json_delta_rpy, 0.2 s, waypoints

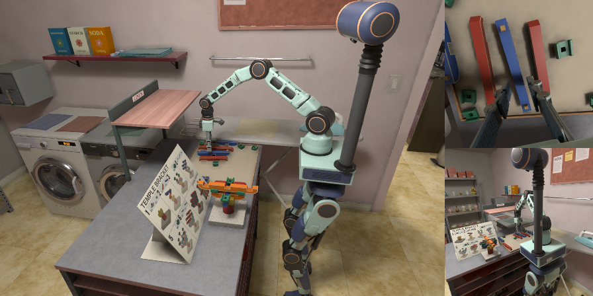R 610 -139 71, 1 0 -100, -22 97 0, 34. Base. Camera 182 1160 844, 22 -84 -50, -97 -24 -3

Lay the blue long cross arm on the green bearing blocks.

{"arm": {"position": {"x": 1.0, "y": 0.5, "z": -27.5}}, "base": {"forward": 0.1, "left": 0.0, "turn_left": 0.0}}
